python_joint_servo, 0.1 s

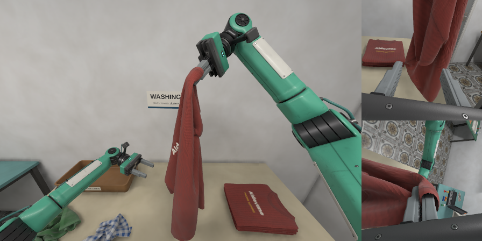R joints 107 21 -54 70 140 -104 -134, 511 -35 1612, -43 64 -64, -37 52 77, 3. L joints 52 41 -49 78 138 -84 -82, 613 165 1177, -29 -94 -18, -96 30 0, 60. Torso joints 806. Base. Head 0 22. Camera 150 1 1634, 93 0 -38, 0 -100 0
right.servo_j([1.864, 0.360, -0.936, 1.228, 2.440, -1.816, -2.340])
right.gripper.move(0.003)
left.servo_j([0.911, 0.708, -0.849, 1.353, 2.416, -1.462, -1.437])
left.gripper.move(0.060)
torso.move(0.806)
base.move(0.000, 0.000, 0.000)
head.move(0.001, 0.384)

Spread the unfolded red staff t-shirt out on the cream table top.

right.servo_j([1.864, 0.327, -0.925, 1.193, 2.459, -1.875, -2.378])
right.gripper.move(0.000)
left.servo_j([0.916, 0.699, -0.852, 1.342, 2.416, -1.480, -1.442])
